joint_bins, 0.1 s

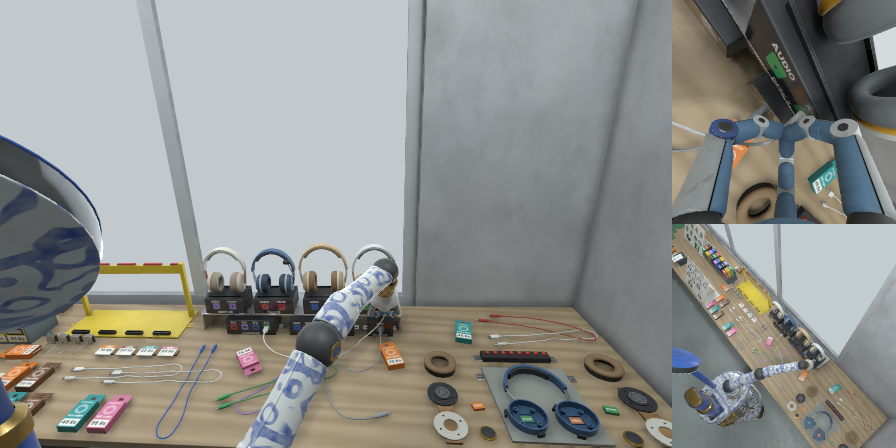R joints 30 50 1 42 14 62 28, 710 -303 105, 50 -2 -87, 41 -87 25, 0, tips 0 -7 133, 6 4 129, -7 7 133. Torso joints 325. Base. Camera -313 -239 784, 94 8 -33, 7 -100 -4

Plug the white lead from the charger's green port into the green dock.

128 128 128 128 128 128 128 0 128 129 127 128 128 128 128 128 128 128 128 128 128
